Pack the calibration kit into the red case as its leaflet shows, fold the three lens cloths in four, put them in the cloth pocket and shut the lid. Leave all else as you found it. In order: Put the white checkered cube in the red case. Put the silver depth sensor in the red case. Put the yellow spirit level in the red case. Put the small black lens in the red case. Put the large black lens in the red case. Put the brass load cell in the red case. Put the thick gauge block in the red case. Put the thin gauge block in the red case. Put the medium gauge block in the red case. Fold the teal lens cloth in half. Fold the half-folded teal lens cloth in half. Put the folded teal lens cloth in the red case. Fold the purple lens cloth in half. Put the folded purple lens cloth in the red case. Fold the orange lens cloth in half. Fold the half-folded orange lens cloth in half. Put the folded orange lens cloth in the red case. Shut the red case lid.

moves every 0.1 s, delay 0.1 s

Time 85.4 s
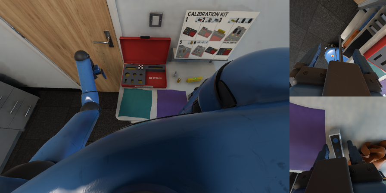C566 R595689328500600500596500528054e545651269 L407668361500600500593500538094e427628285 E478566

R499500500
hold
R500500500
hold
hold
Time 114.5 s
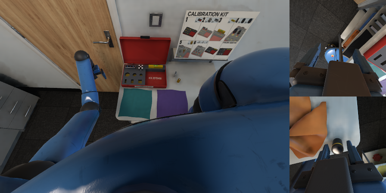C566 R647688292500600500599500486050e571646273 L407668361500600500593500538094e427628285 E478566

hold
R500500500500500500473
hold
hold
hold
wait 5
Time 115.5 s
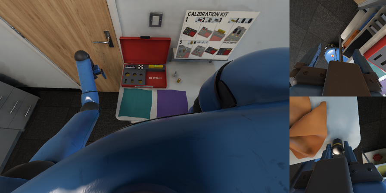C566 R647689292500600500599500486031e571646274 L407668361500600500593500538094e427628285 E478566

hold
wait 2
R500495500500500499490
R500489500
R500485500501500497500
R501484500502500495500
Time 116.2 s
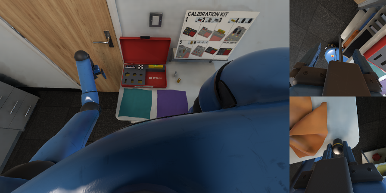C566 R647685292503600500599497486031e570647273 L407668361500600500593500538094e427628285 E478566

R502485500502500494500
R502485500502500493500
R502484500502500492500
R502483501502500492500
R499478504502500493500
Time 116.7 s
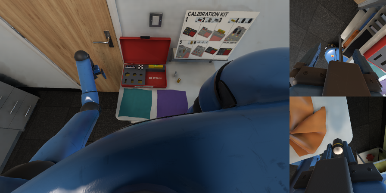C566 R648676292517599504598484486031e566648272 L407668361500600500593500538094e427628285 E478566

R494475508501499495500
R488481514501496497500
R483489520500493499500
R478496525500491500500
R475499530500490500500
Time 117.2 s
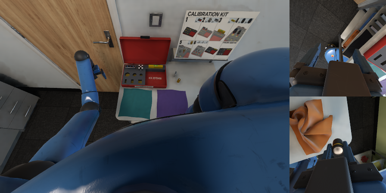C566 R640667301522597507598479495031e562649274 L407668361500600500593500538094e427628285 E478566

R472501532501490500500
R471501534501489500500
R469502535501489501500
R468501537501489501500
R467501537501488501500
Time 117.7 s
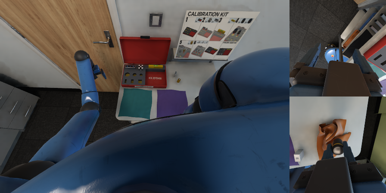C566 R624668320519597512597479515031e554650275 L407668361500600500593500538094e427628285 E478566

R467501537501488501500
R466501536501488501500
R465501535501488501500
R463501533501489501500
R462501532501489501500
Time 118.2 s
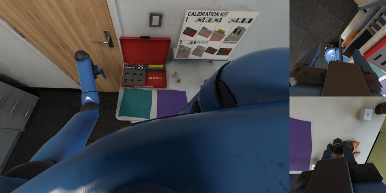C566 R604669340515597517591480536031e551650276 L407668361500600500593500538094e427628285 E478566

R461501530501488501500
R460501529500488502500
R458501527500489502500
R457500526500489501500
R457500524500488501500
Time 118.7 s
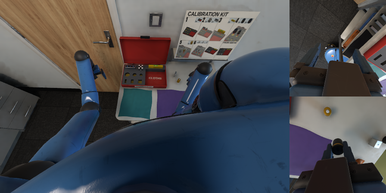C566 R584670354510598519583481553031e549650279 L407668361500600500593500538094e427628285 E478566

R456500522500487501500
R455500520500487501500
R454500519500487501500
R453500517500487501500
R453500516500487501500
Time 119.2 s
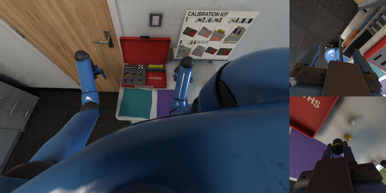C566 R556670366504598520566482573031e545649284 L407668361500600500593500538094e427628285 E478566

R453500514500488501500
R452499513499488501500
R452499512499488501500
R452500511499489501500
R452500511499489501500
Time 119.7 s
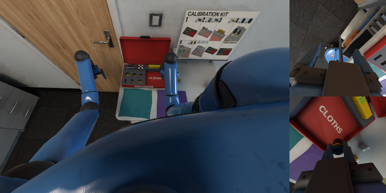C566 R530670373499598519547484587031e539648291 L407668361500600500593500538094e427628285 E478566

R452499511498489501500
R454499510498489500500
R456499509498489500500
R458499509498490500500
R461499509498491499500
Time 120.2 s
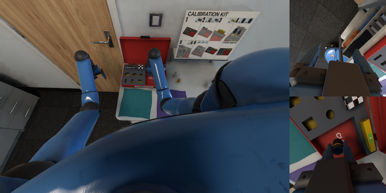C566 R505670379496599514529488595031e531644301 L407668361500600500593500538094e427628285 E478566

R463499507497491499500
R466499507497491499500
R468499507497492499500
R470500506497493499500
R473499504496493498500
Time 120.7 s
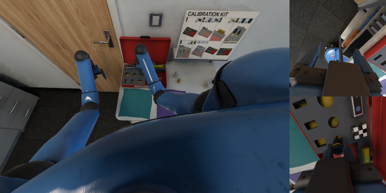C566 R486671383497600507513493599031e521637310 L407668361500600500593500538094e427628285 E478566

R476499504496494498500
R481501504496495498500
R486503503497495498500
R489507502
R492511501499499500500
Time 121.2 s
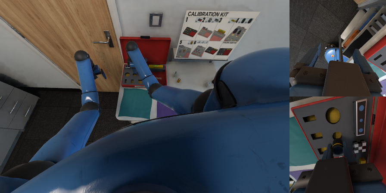C566 R476672385501600501503499600031e514631316 L407668361500600500593500538094e427628285 E478566

R496512500
R499511500
hold
R500501500
hold
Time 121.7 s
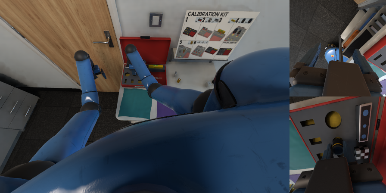C566 R475677385500600500503500600031e514631316 L407668361500600500593500538094e427628285 E478566

hold
R500500499
R500502499
R500503500
R500502500
R500502500
R501503499
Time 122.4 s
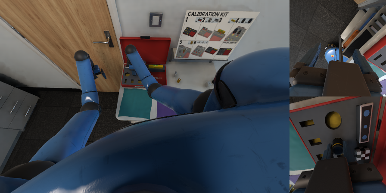C566 R475678385500600500503500600031e514631316 L407668361500600500593500538094e427628285 E478566

R501504499
R500505500
R500505500
R500504500
R500503500
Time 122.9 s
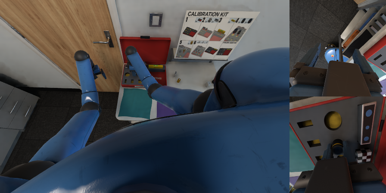C566 R475681385500600500503500600031e514631316 L407668361500600500593500538094e427628285 E478566

R500503500
R500503499
R500502499
R500502500
hold
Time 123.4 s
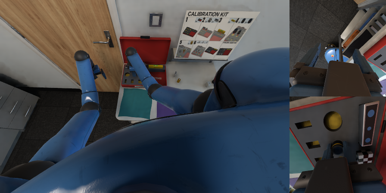C566 R475683385500600500503500600031e514631316 L407668361500600500593500538094e427628285 E478566

R500501500
hold
hold
hold
R501502499500500500515
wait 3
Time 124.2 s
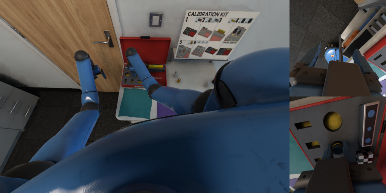C566 R475683385500600501503499600031e514632316 L407668361500600500593500538094e427628285 E478566

R500501500
hold
hold
hold
R500494500500500500514
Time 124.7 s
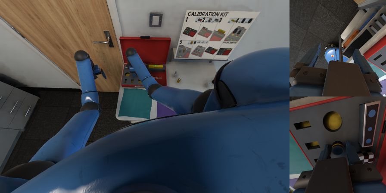C566 R475684385500600500503500600046e514631316 L407668361500600500593500538094e427628285 E478566

R500489500
R500485500
R501483500
R503481499501500500500
R506480499
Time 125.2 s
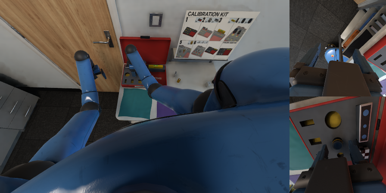C566 R475675385500600501503499600060e514631316 L407668361500600500593500538094e427628285 E478566

R512483499502502501500
R518488499503504502500
R525494498503506502500
R531498498503507502500
R535500498503508501500
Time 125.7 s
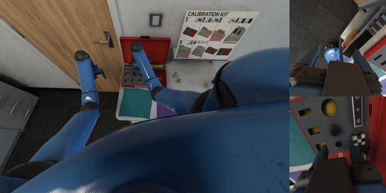C566 R485670384498600506510494599060e519635313 L407668361500600500593500538094e427628285 E478566

R537500498503508501500
R540500497503508501500
R542500496503509501500
R545500496503510501500
R548500497502510500500
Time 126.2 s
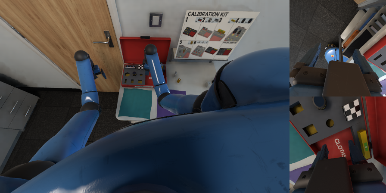C566 R509670382496599513529489595060e532642304 L407668361500600500593500538094e427628285 E478566

R549500497502510500500
R548500496501510500500
R548501496501510499500
R549501496501510499500
R549500496500510499500
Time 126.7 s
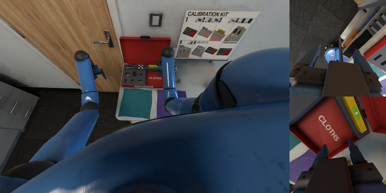C566 R536670380499599516546486588060e541645299 L407668361500600500593500538094e427628285 E478566

R548500496500510499500
R549501496500510499500
R549501496499510500500
R548501496499510500500
R548501496499510499500
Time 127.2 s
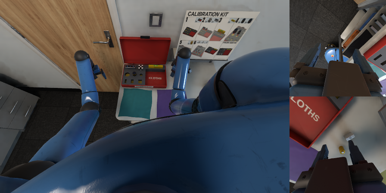C566 R563671378502599515562487577060e549645298 L407668361500600500593500538094e427628285 E478566

R549501496499510499500
R549501496499510499500
R548501496498510500500
R548501496497510500500
R548501496497510501500
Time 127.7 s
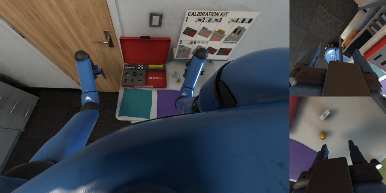C566 R590672376505599511576490564060e558643302 L407668361500600500593500538094e427628285 E478566

R548502496497510501500
R548502496496510502500
R547502495495510502500
R547502495495510502500
R547502496496510502500
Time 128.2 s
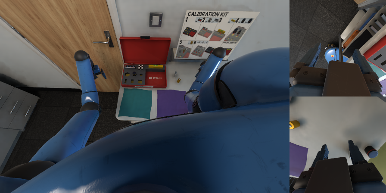C566 R617673374501600502587498549060e572635309 L407668361500600500593500538094e427628285 E478566

R546501497498509501500
R543501497500509500500
R541501497500508499500
R538501498500508499500
R535501498501507500500
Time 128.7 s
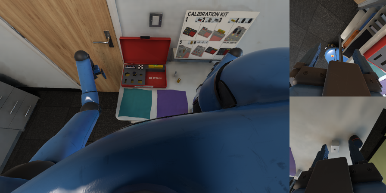C566 R640674372500600499594500534060e587624314 L407668361500600500593500538094e427628285 E478566

R533502498501507500500
R528505499500506499500
R522509499500505499500
R513515499
R506519500
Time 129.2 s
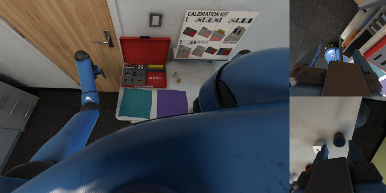C566 R654679371500600500597500524060e596614317 L407668361500600500593500538094e427628285 E478566

R502519500
R500517500
R500514500
R500511500
R500507500
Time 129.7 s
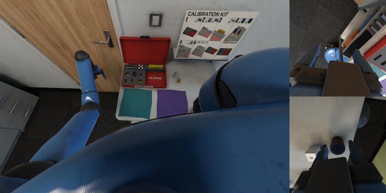C566 R655687372500600500597500524060e597611318 L407668361500600500593500538094e427628285 E478566

hold
hold
hold
R499499499500500500473
hold
R500500500
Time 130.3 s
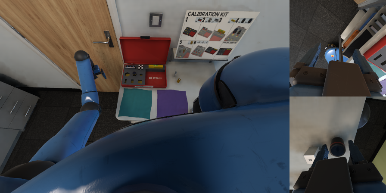C566 R654688371500600500597500524060e597611318 L407668361500600500593500538094e427628285 E478566

hold
hold
hold
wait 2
R500494500
R500489500
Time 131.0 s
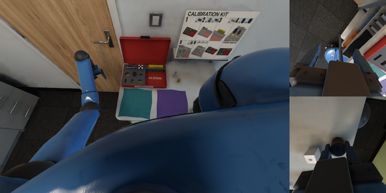C566 R654689372500600500597500524041e598611318 L407668361500600500593500538094e427628285 E478566

R500485500
R500482500
R500480500
R499479499
R495477499
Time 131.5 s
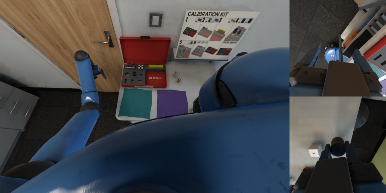C566 R655679372500600500597500524041e596614317 L407668361500600500593500538094e427628285 E478566

R491477500
R484482500500497500500
R476488500500494500500
R470494500500493500500
R466498500500493500500
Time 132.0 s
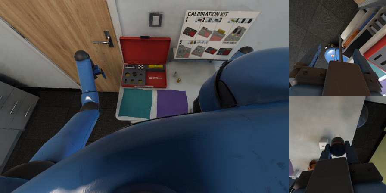C566 R647670372501600500596499529041e591620315 L407668361500600500593500538094e427628285 E478566

R462500500500493500500
R460500500501492499500
R458499500503491498500
R456499501504491497500
R454499502505491497500
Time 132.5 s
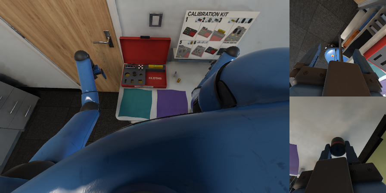C566 R624669372504600504589495544041e573635308 L407668361500600500593500538094e427628285 E478566

R453499502505491497500
R452500501504490498500
R452500501503490498500
R453499501503491499500
R452499501503491500500
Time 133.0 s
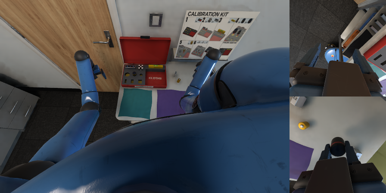C566 R597669373508599513579486559041e558644299 L407668361500600500593500538094e427628285 E478566

R452499502502490500500
R451499502502490500500
R451499502502490500500
R452499503501490501500
R452499503500490501500
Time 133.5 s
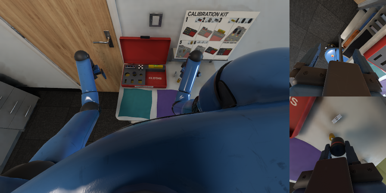C566 R571669374506598518567483572041e549647294 L407668361500600500593500538094e427628285 E478566

R451500503500490501500
R451499503500491501500
R451499504500491501500
R451499504500491502500
R452499504500491502500
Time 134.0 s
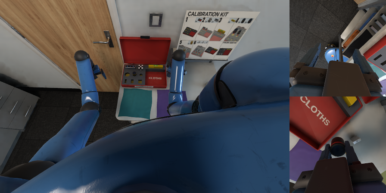C566 R543669376501598519553484583041e542647294 L407668361500600500593500538094e427628285 E478566

R452499505500492501500
R452499505500492501500
R452499505499491501500
R452499505498491501500
R452499505498492500500
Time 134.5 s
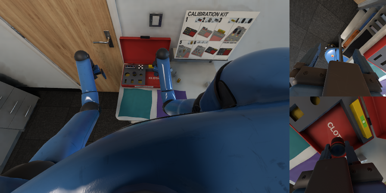C566 R516669379497598517539485591041e534645299 L407668361500600500593500538094e427628285 E478566

R452499506498492500500
R454499506497491500500
R455499505497492499500
R457499504497492499500
R460499504496492499500
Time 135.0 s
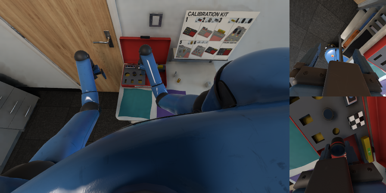C566 R491669381496599511524490597041e523639308 L407668361500600500593500538094e427628285 E478566

R463499504496493498500
R465498504496494498500
R467498504496494498500
R469499503496494498500
R472499503498495499500
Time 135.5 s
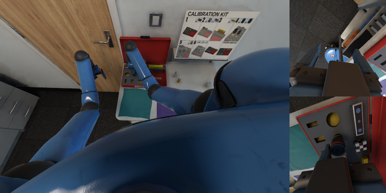C566 R471669384500600502511498599041e511629317 L407668361500600500593500538094e427628285 E478566

R475499503499495499500
R479503502499496500500
R484507502500497500500
R490512501
R495514501
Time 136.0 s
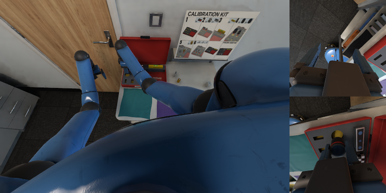C566 R459671385501600500503500600041e504623320 L407668361500600500593500538094e427628285 E478566

R499513500
R500510500
R500506499
hold
hold
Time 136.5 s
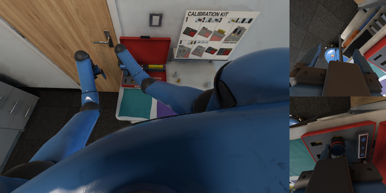C566 R458677385501600500503499600041e504623320 L407668361500600500593500538094e427628285 E478566

hold
R501500500
R501502500
R500503500
R500502500
R500502500
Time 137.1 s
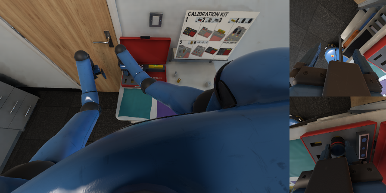C566 R458678385501600500503500600041e504623320 L407668361500600500593500538094e427628285 E478566

R500503499
R500503499
R500504500
R500504500
R500504500
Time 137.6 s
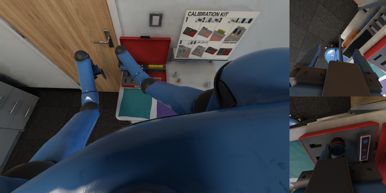C566 R458681385501600500503500600041e504623320 L407668361500600500593500538094e427628285 E478566

R500504500
R500503499
R500502500
R501502500
R501501500
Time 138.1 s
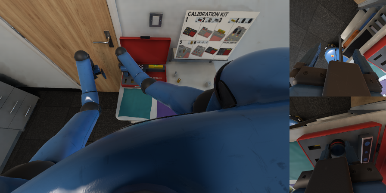C566 R458683385501600500503499600041e504623320 L407668361500600500593500538094e427628285 E478566

R500501499
hold
R500502500
R500502500
hold
hold
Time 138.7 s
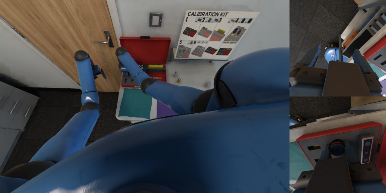C566 R458683386501600501503499600041e504623320 L407668361500600500593500538094e427628286 E478566

R500500500
hold
hold
hold
R500499500
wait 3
R500500500500500500515
hold
hold
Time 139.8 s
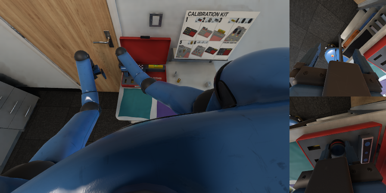C566 R458683385501600500503499600043e504623320 L407668361500600500593500538094e427628285 E478566

hold
hold
hold
R500498499 L500499500
R500494499e500496500 L500494500e500495500
R500487500e500487500 L500487499e500487500
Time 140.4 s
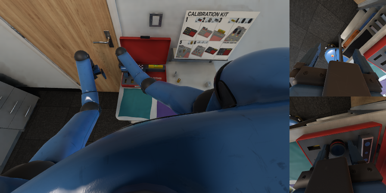C566 R458683385501600500503500600056e504623320 L407668361500600500593500538094e427627285 E478566

R500480500e500481500 L500480499e500481500
R501475499e500480500 L500475499e500479501
R501475499e500480500 L501475500e500479501
R500478500e500480500 L501478500e500479501
R500480500e500480500 L500480500e500480500
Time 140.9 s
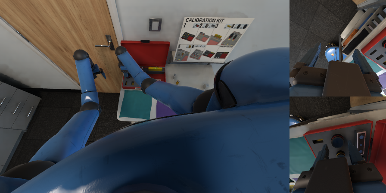C566 R458681385501600501503499600056e504622320 L407666361500600500593500538094e427626286 E478566

R500480500e500480500 L500480500e500480500
R500481500e500480500 L500480500e500480500
R500483500e500480500 L500483500e500481499
R500489500e500483500 L500489499e500484499
hold
